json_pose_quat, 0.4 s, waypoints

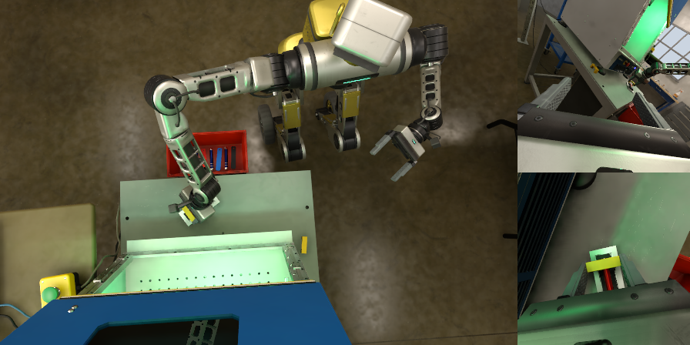R 360 -544 44, 21 -41 -89, -90 -45 0, 54. L 336 90 115, 55 -84 -7, -74 -52 42, 110. Base. Camera 440 -352 1284, -13 4 -99, 20 98 1
{"right": {"position": [0.360, -0.544, 0.044], "rotation": [0.125, 0.826, -0.511, 0.202], "gripper": 0.054}, "left": {"position": [0.336, 0.090, 0.115], "rotation": [0.445, 0.703, -0.203, 0.516], "gripper": 0.110}, "base": [0.000, 0.000, 0.000]}

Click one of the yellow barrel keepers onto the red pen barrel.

{"right": {"position": [0.361, -0.545, 0.030], "rotation": [0.125, 0.826, -0.512, 0.202], "gripper": 0.044}, "left": {"position": [0.337, 0.090, 0.114]}}
